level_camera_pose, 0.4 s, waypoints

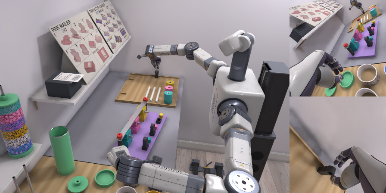R 109 774 1787, 34 94 -2, 8 -1 100, 30, tips 15 24 124, 24 69 125, 6 69 126, -10 40 66, -21 39 60. L -79 689 662, -12 94 32, 31 34 -89, 5, tips 15 -37 124, 24 -57 125, 6 -56 126, -10 -40 66, -22 -39 60. Base. Camera 861, 1 50 87, 100 -1 0
R527693697534594498508499600030t500500500i500500500m500500500r500500500l500500500 L480672415488594532531534411005t500500500i500500500m500500500r500500500l500500500 B500500500

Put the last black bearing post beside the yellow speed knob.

R527703697534594498505500600030
